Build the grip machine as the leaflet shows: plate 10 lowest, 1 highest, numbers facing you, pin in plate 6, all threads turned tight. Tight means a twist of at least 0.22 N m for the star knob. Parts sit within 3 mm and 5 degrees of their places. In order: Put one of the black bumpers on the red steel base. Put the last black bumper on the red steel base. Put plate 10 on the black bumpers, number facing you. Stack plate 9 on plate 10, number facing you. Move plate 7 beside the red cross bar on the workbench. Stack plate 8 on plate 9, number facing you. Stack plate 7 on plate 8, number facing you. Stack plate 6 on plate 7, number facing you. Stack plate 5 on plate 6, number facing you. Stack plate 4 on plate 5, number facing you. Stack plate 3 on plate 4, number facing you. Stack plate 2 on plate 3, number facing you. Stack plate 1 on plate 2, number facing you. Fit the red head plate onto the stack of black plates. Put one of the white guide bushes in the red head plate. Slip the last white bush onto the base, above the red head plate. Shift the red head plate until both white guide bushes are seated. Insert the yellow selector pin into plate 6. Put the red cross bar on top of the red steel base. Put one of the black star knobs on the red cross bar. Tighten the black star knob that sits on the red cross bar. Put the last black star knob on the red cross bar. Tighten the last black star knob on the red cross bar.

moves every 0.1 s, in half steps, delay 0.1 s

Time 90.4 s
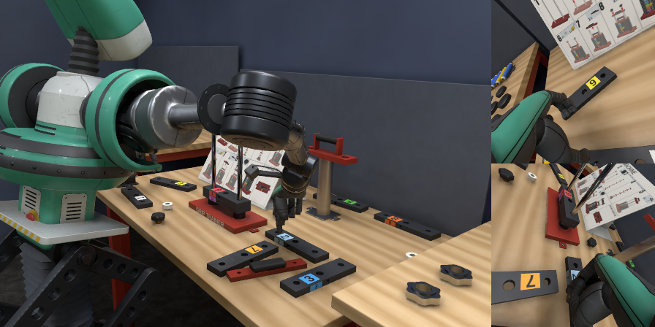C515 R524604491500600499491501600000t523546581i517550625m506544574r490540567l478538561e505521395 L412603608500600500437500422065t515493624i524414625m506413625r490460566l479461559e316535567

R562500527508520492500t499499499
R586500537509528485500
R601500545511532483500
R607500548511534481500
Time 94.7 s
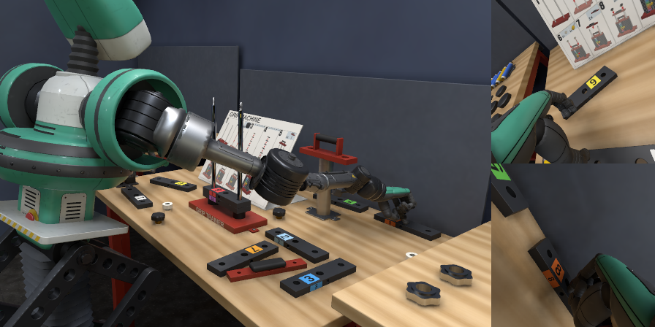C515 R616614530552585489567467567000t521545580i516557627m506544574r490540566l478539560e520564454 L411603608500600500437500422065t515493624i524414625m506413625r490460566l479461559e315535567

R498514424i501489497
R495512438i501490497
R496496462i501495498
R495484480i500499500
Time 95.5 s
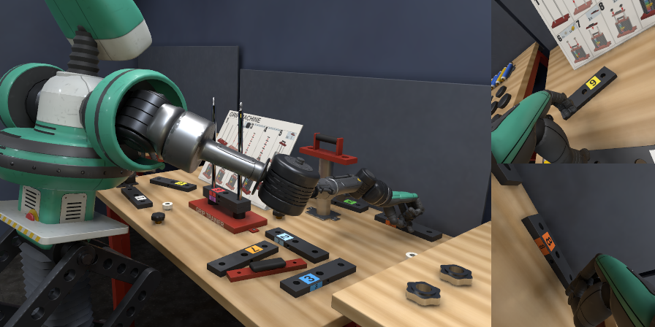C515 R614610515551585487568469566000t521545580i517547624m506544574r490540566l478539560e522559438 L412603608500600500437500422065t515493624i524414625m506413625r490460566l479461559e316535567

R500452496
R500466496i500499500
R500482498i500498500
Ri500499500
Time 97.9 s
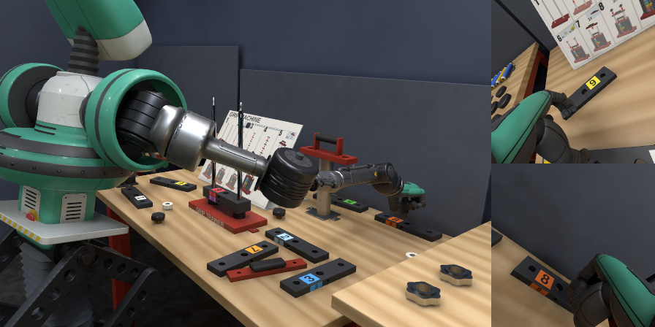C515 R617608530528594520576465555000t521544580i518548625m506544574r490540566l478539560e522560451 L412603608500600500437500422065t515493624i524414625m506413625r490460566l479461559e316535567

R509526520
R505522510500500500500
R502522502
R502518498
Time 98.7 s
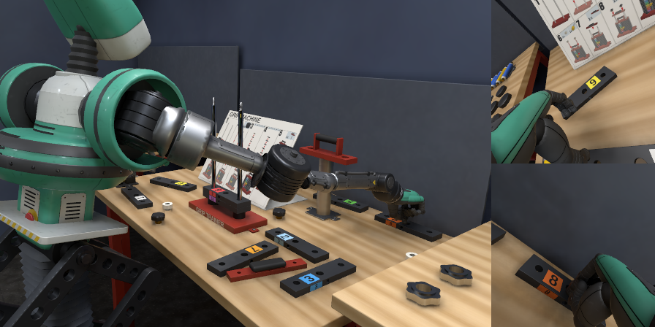C515 R618613532528594521576465555000t521545580i517550625m506544574r490540566l478539560e521561457 L411603608500600500437500422065t515493624i524414625m506413625r490460566l479461559e315535567

R495514444
R492514434i500497499
R494512426
R494512426
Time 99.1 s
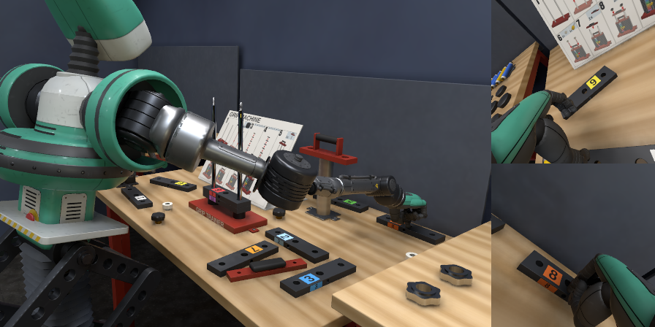C515 R616614522528594521576465555000t521545580i516555626m506544574r490540566l478539560e522561443 L411603608500600500437500422065t515493624i524414625m506413625r490460566l479461559e315535567

R494510434
R495506454i501492497
R497498476i501491497
R499484490
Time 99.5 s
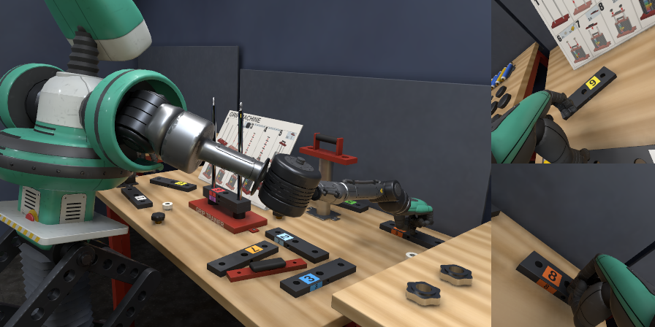C515 R615614513528594520576466555000t521545580i517551625m506544574r490540566l478539560e522559434 L412603608500600500437500422065t515493624i524414625m506413625r490460566l479461559e316535567

R500466498
R500448500
R498444498i500502501
R498452498
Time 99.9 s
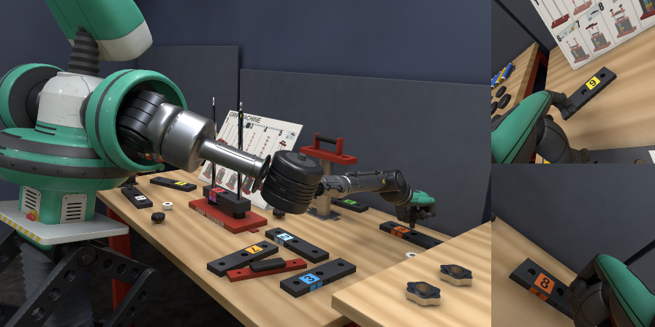C515 R615605512528594520576466555000t521545580i518545624m506544574r490540566l478539560e522556431 L412603608500600500437500422065t515493624i524414625m506413625r490460566l479461559e316535567

R500466496i500503501
R500482498
hold
hold
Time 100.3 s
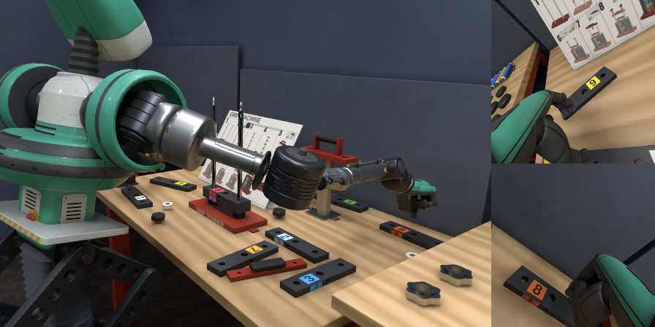C515 R615600512527594520576466555000t521544580i518547624m506544574r490540566l478539560e522555430 L412603608500600500437500422065t515493624i524414625m506413625r490460566l479461559e315535567

hold
R500486500 L488490509
R500468502 L475478519
R502436502502500498500 L456462534
R500414500 L442450545
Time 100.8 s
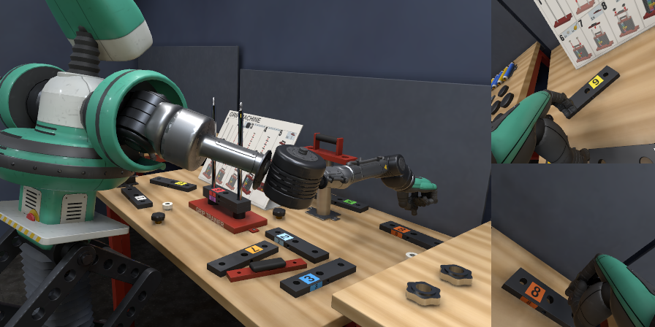C515 R615596512527594520576466555000t521544580i518547624m506544574r490540566l478539560e523553429 L408600611500600500437500423065t515493624i524414625m506413625r490460566l479461559e313534564

R500396500 L433444552
R500388500 L435446550
R500386502e508466506 L448458539
R500388502e509466512 L465472526
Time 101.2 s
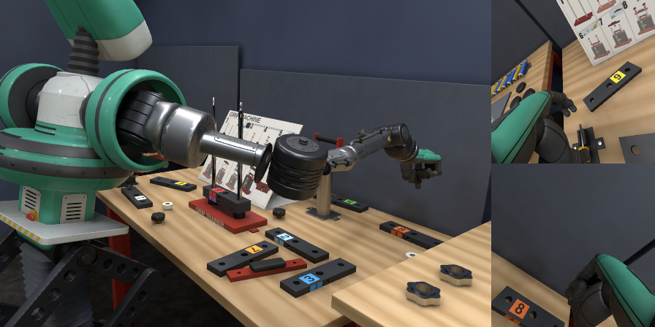C515 R615574512528594520576465555000t521544580i518547624m506544574r490540566l478539560e524547429 L395589621500600500437500423065t515493624i524414625m506413625r490460566l479461559e308531557

R500390502 L483486513
R500400502 L494494504
R500424500
R502450500
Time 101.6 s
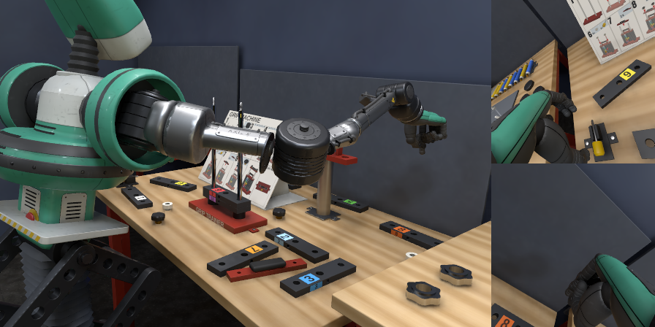C515 R615552512528594520576465555000t521544580i518547624m506544574r490540566l478539560e526541432 L392587624500600500437500423065t515493624i524414625m506413625r490460566l479461559e307530556

R502474500
hold
hold
hold
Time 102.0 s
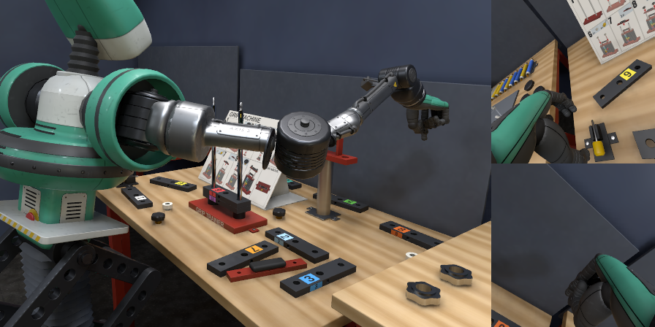C515 R615548512528594520576465555000t521544580i518547624m506544574r490540566l478539560e526540434 L392587624500600500437500423065t515493624i524414625m506413625r490460566l479461559e307530556

B501500496
L500500500 B504499483
B509499464
R504502500500500502500 B513498448
B515497440
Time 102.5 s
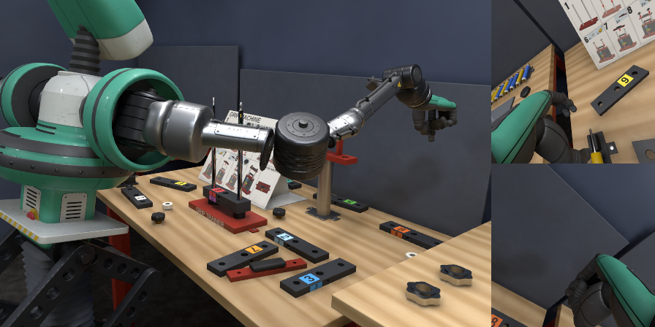C515 R619547498530594518580465549000t521544580i518547624m506544574r490540566l478539560e525540425 L405586625500600500431500427065t515493624i524414625m506413625r490460566l479461559e318530567

B515497439
B513498444
B510498456
B506499474
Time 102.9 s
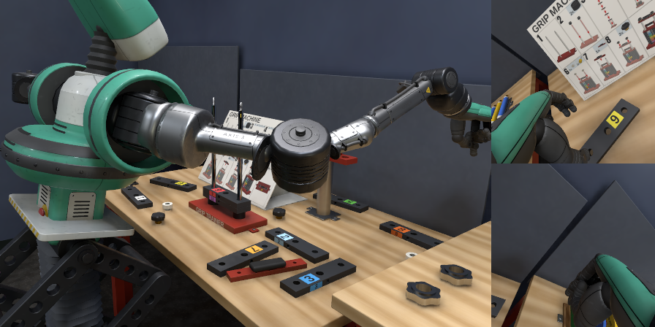C515 R626548465532594513587466535000t521544580i518547624m506544574r490540566l478539560e521540409 L436587626500600500420500440065t515493624i524414625m506413625r490460566l479461559e339530582

hold
hold
hold
hold
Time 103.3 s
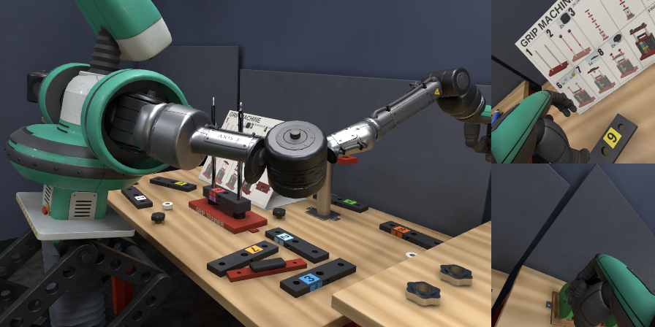C515 R626547460532594512588466533000t521544580i518547624m506544574r490540566l478539560e520540408 L441587626500600500419500442065t515493624i524414625m506413625r490460566l479461559e341530584

hold
R500502500 L500502500
R500514502e504526508 L500512500e504496502
R502534502500500502500e509560516 L500532500e506498502
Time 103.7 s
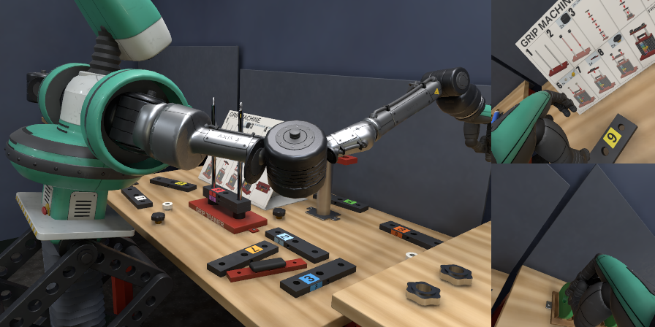C515 R627548460532594512588466533000t521544580i518547624m506544574r490540566l478539560e520542408 L441587626500600500419500442065t515493624i524414625m506413625r490460566l479461559e342530584

R502556502e513584519 L500550500498500502500e510506501
R504556502e511586515 L502550502e512506499
R502542498e511578513 L502538502e510502495
R496522496e511568515 L500526498502500498500e510496491
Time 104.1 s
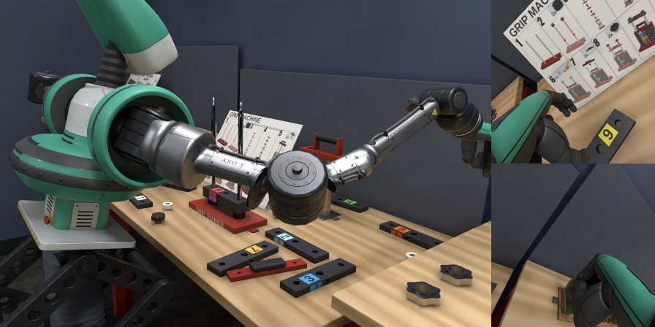C515 R627559460531594512588466533000t521544580i518547624m506544574r490540566l478539560e523559411 L441597626499600499419499442065t515493624i524414625m506413625r490460566l479461559e344531584

R494502496500500498500e509544516 L498506498e506484492
R496492498e503516512 Le504482494
L498494500
hold
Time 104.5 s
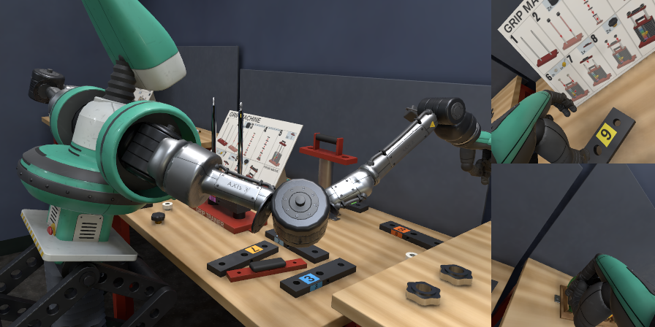C515 R626559460532594512588465533000t521544580i518547624m506544574r490540566l478539560e523565413 L441598626500600501419500442065t515493624i524414625m506413625r490460566l479461559e345528582

hold
R502502502
Rt499500506i499509503m500500503
Rt498494526i498527505m499502519
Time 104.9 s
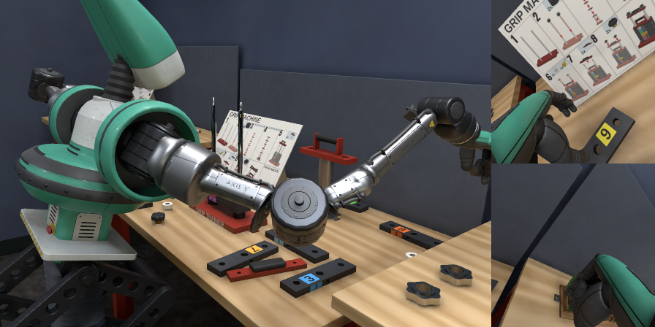C515 R627560460532594512588466533000t521544580i518547624m506544574r490540566l478539560e524565414 L441599626500600500419500442065t515493624i524414625m506413625r490460566l479461559e345528582

Rt496471542i500544503m498523541
Rt495447534i505546498m500547543l501500500
Ri506528497m501557528
Rt498472500i506516496m502534509
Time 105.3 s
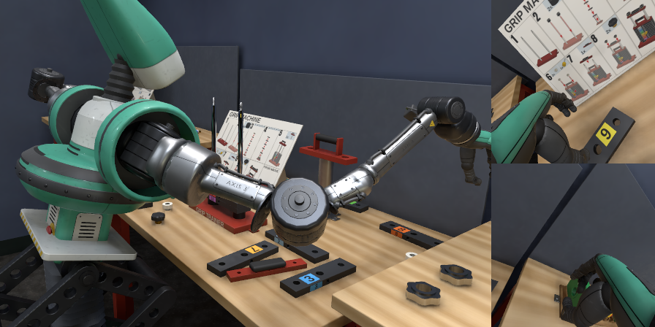C515 R626560460532594512588466533065t516506625i520595627m505577622r490540566l478539560e524565414 L441599626500600500419500442065t515493624i524414625m506413625r490460566l479461559e345528582

Rt499489498m501519501
Rm500507499
hold
Ri500501500
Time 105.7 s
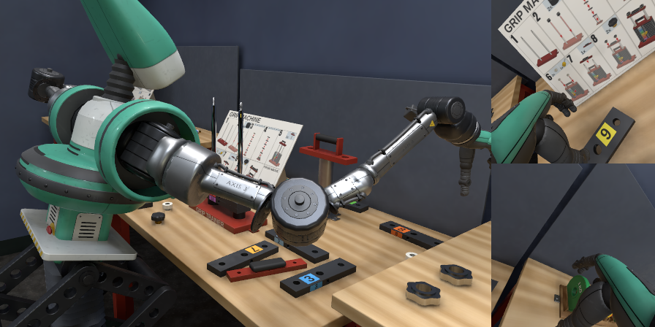C515 R626560460532594512588466533096t515488623i524605624m506606625r490540566l479539560e524565414 L441599626500600500419500442065t515493624i524414625m506413625r490460566l479461559e345528582

R498504504t500509501i500493501m500497500
R497512514500498502500t500514501i500486501m500491500
R492526532498496506500t500515501i500486500m500488500
R489546555497494510500t500506500i500490500m500488500
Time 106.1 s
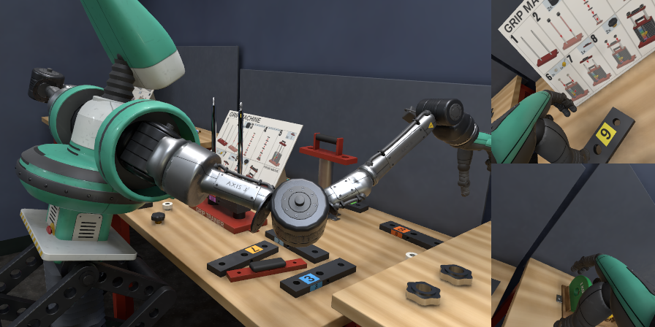C515 R626562463530595512588467535079t515501624i524592625m506597625r490540566l479539560e524566415 L441599626500600500419500442065t515493624i524414625m506413625r490460566l479461559e345528582

R486562573495492514500t500505500m500494500
R485572585493490516500m500495500
R483574589491488515500t500504500i500499500m500499500
R483576589493488514500t500501500
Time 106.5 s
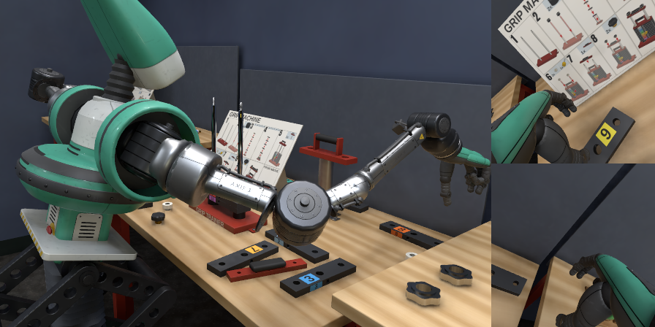C515 R623577480519598509588479542068t515506624i524587626m506590625r490540566l479539560e526569424 L441599626500600500419500442065t515493624i524414625m506413625r490460566l479461559e345528582

R483576589493490516500m500498500
R483576591493490516500
R481574589491490515500
R483572585491490513500
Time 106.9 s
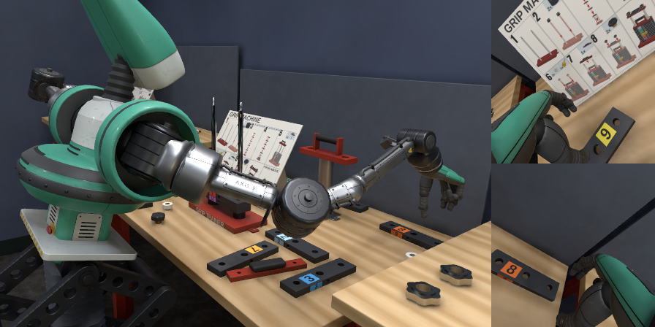C515 R619593498507600504587492549066t515506624i524587625m506588625r490540566l479539560e527571439 L441599626500600500419500442065t515493624i524414625m506413625r490460566l479461559e345528582

R484564577493490512500
R489546557494494508500
R492528534496496504500
R497512516
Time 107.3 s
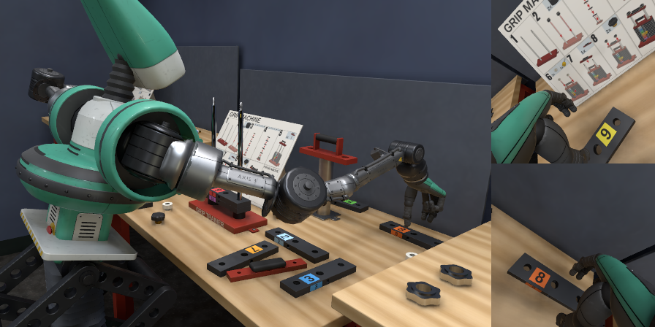C515 R616603511500600500584500554066t515506624i524587625m506588625r490540566l479539560e527570451 L441599626500600500419500442065t515493624i524414625m506413625r490460566l479461559e345528582

R498504504
hold
hold
hold
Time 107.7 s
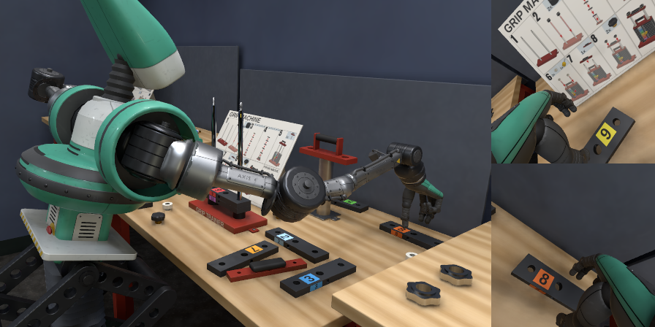C515 R616604511500600500584500554066t515506624i524587625m506588625r490540566l479539560e527570451 L441599626500600500419500442065t515493624i524414625m506413625r490460566l479461559e345528582

hold
R500498498
R502498496
hold
R500500498
hold
